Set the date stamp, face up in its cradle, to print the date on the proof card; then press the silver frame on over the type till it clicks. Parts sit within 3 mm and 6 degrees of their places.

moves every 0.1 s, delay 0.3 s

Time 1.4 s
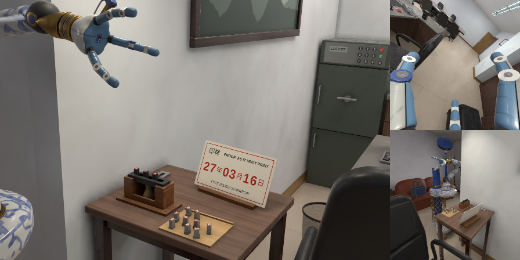C516 R466522471587521456458487410142t500418647i571541647m429541647e341528534

hold
B501496500
B503485500
B506470500
B509458500
B512449500
B513443500
B513442501
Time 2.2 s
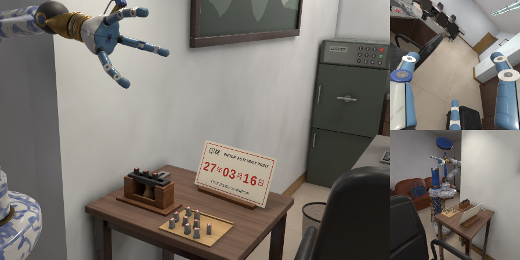C516 R477522469587521456458487410142t500418647i571541647m429541647e352528531

B511446501
B509456500
B507468500
B504482500
hold
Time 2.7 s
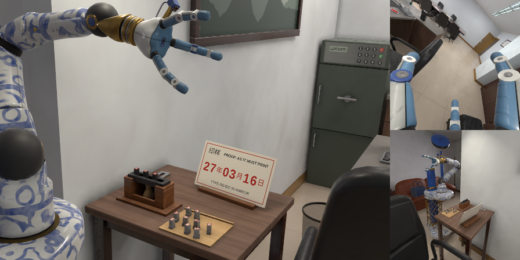C516 R505522462587521456458487410142t500418647i571541647m429541647e380528524

hold
hold
hold
hold
hold
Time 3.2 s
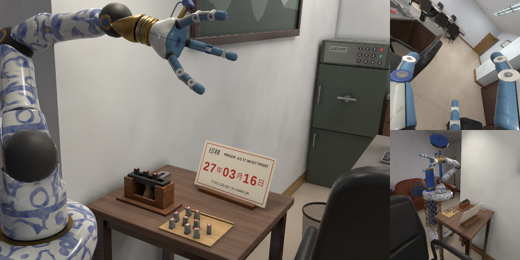C516 R510522461587521456458487410142t500418647i571541647m429541647e384528523

hold
Rt500501500i499499500m501499500
Rt500505500i493496501m507496501
Rt500523506i477487506m523487506
Rt500539507i474485505m526485505
Rt500539504i474485503m526485503
Rt500543495i475486499m525486499
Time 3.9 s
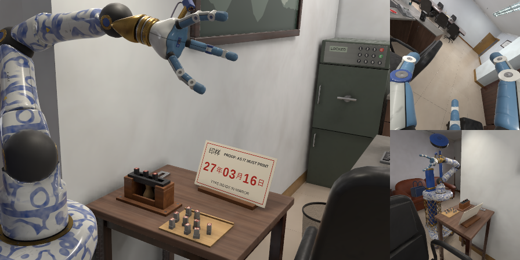C516 R510522461587521456458487410137t500422647i566538648m434538648e384528523

Rt500544485i481489497m519489497
Rt500541478i486492496m514492496
Rt500536470i491495496m509495496
Rt500528470
Rt500519476
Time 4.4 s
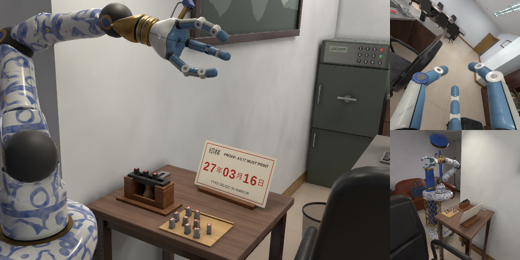C516 R510522461587521456458487410033t500492644i528516650m472516650e384528523

Rt500510485
Rt500503491
hold
R500500500500499501500t500500496
R501500502501497502500
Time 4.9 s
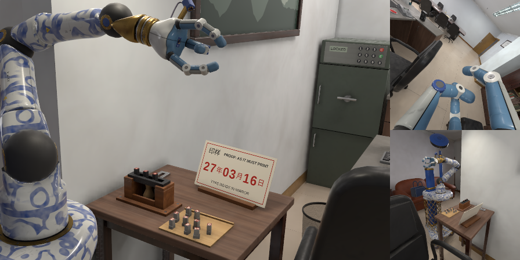C516 R510522461587521456458487410036t500528606i522513647m478513647e384528523

R502501503502495503500
R504502505502492505500
R506505507502489508500e492474467
R508508508502487510500e493470458
R511513509502485512500t500500501e498467450
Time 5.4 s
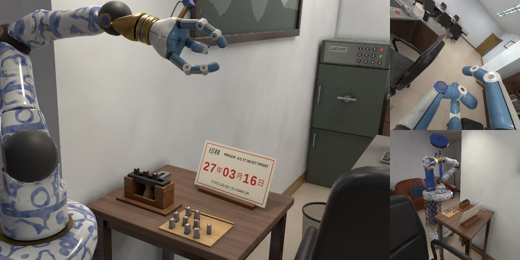C516 R510523462589525461463487408037t500528600i522513647m478513647e382523518

R514519511501482514500e505465444
R517527514501479516500t500500502e514465440
R520536518500477518500e526467438
R521545522497476520500e538472441
R521555528495474521500e549477446
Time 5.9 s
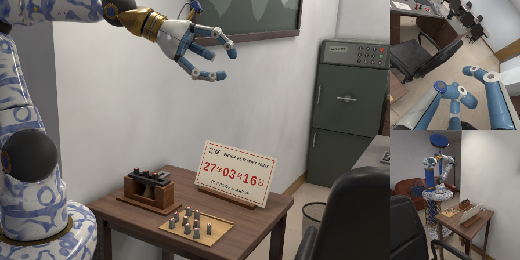C516 R516530468588545487493485401037t500529601i522513647m478513647e383506492

R518563533494473521500e559484456
R514571537492472521500e566491467
R508576539489472521500
R500578540488472520500
R493578538487472519500e566511506
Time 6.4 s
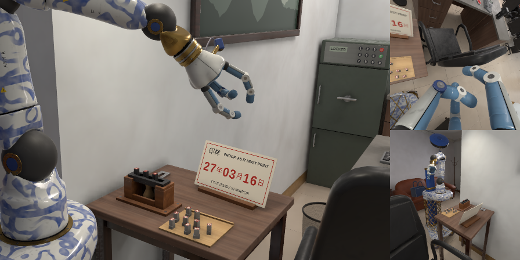C516 R526560483564575517543484411037t500529603i522513647m478513647e410496466

R487574534486473517500e559515518
R483570530486474516500e552518526
R481562524487477514500e543520528
R481554518487479511500e534520528
R482544513489482509500e525518526
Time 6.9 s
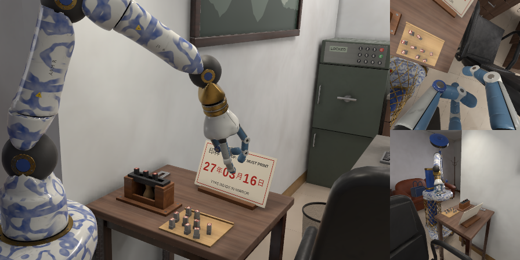C516 R522601502523596518585489448037t500528603i522513647m478513647e443502471

R485535509491486507500e519516523
R489524506494490505500e512511517
R493513503496494503500
hold
hold
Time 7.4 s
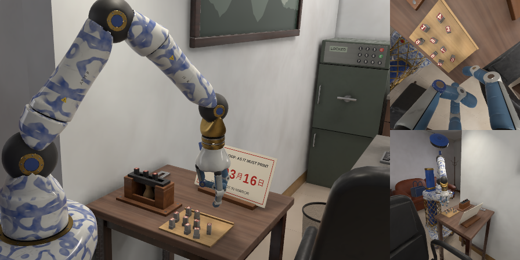C516 R513626510502600502598499480037t500529603i522513647m478513647e456511483

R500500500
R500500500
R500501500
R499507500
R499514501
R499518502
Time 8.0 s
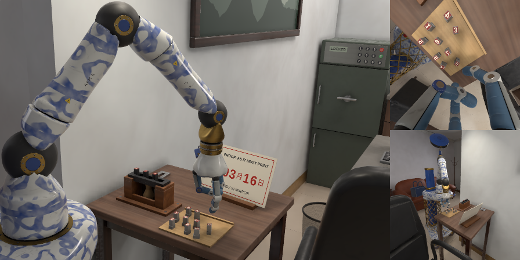C516 R512628510500600500599500483037t500529603i522513647m478513647e457511485

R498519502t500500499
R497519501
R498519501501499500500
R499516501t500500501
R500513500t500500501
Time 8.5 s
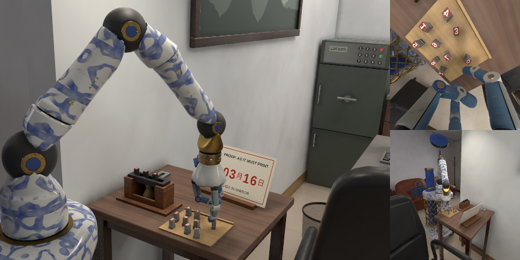C516 R511638511500600499599500483037t500529602i522513647m478513647e461515487

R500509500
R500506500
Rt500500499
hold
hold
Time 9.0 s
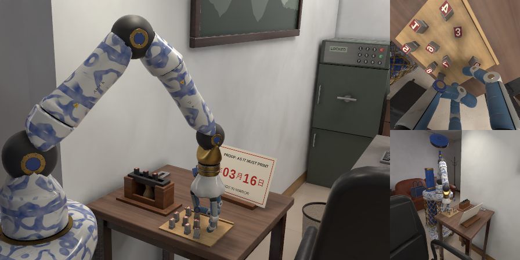C516 R511644511500600500599500484037t500528603i522513647m478513647e464518489

R500491500
R501482502t500500501
R508481511
R516486522
R517495524t500500499
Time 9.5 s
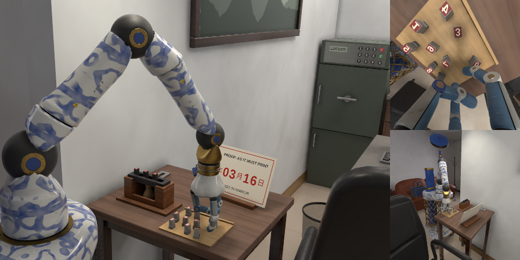C516 R511641511500600500599500484037t500529602i522513647m478513647e463517488

R512501518
R506503509
R503501503500500499500t500500501
Rt500500501
hold
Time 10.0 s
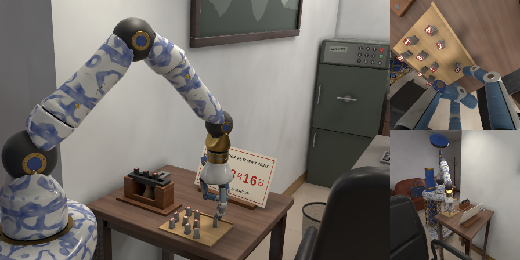C516 R517638520499600500599501484037t500529602i522513647m478513647e465520492

R499501500
R496505501500501500500t500500499
R493509502
R495511501
R498510500t500500501
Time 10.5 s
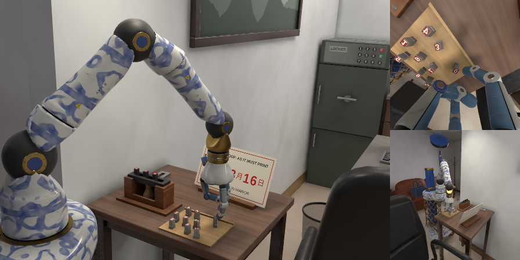C516 R517639520500600500599500484037t500529602i522513647m478513647e465520493

R500508500
R500506500
hold
Rt500500499
hold
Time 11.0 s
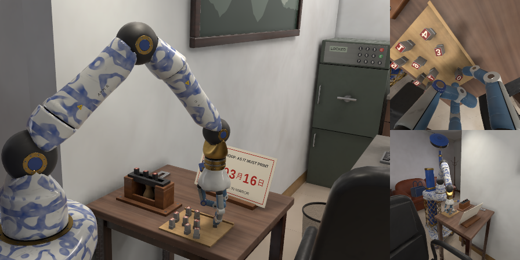C516 R516644521500600500599500483037t500529603i522513647m478513647e466522494

hold
Ri498498501m502498501
Rt500500501
Ri498498501m503498501
Ri497499500
Rt500500499i497499500m503499500
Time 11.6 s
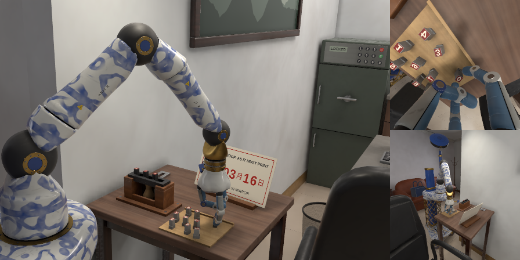C516 R516644521500600500599500483035t500529602i521512648m479512648e466522494

hold
Ri497499500m503499500
Ri497498500m503498500
hold
Rt500500501i498498500m502498500
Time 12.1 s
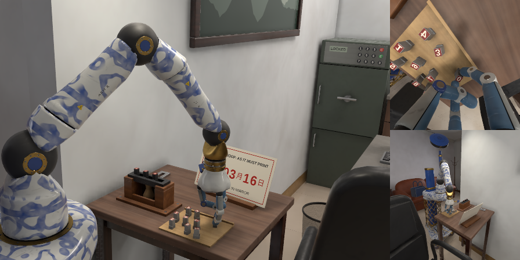C516 R516644521500600500599500483030t500529602i517510648m483510648e466522494

Ri497498500m503498500
Rt500499500
Ri497499500m503499500
R499494500m503499500
R499483500500501500500i497500500m504500500
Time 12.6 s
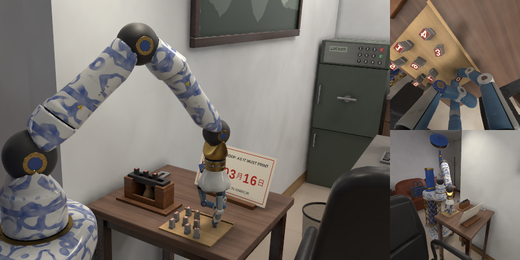C516 R516644521500600500599500483024t500528602i514508648m486507648e466522494

R494470504504502496500t500501500i496500499m505499499
R484459510509505488500
R470456517515508482500i495499499
R458460525522509478500m504500499
R452467529524510482500
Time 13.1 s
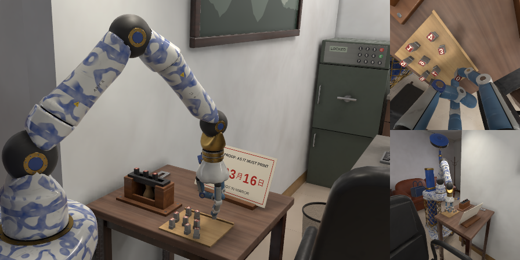C516 R513633523508599506598493480024t500528602i514508649m487507649e457513490

R450473531520510493500
R453479533511510505500
R457485534500509515500e479497506
R458488534492508520500e490502514
R459492534487508519500e498506523
